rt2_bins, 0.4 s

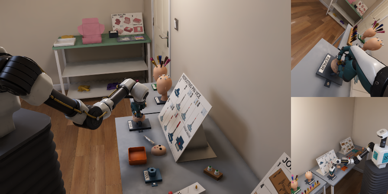R 621 -228 64, 4 3 -100, 81 58 5, 5, tips 11 33 106, 25 61 109, 7 44 70, -10 41 62, -22 41 56. Base. Camera -492 -878 778, 80 42 -42, 45 -89 -4

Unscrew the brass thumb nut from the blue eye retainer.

0 128 128 128 128 128 128 255 130 133 127 126 122 126 128 128 128 128 128 128 128 128 128 128 128 128
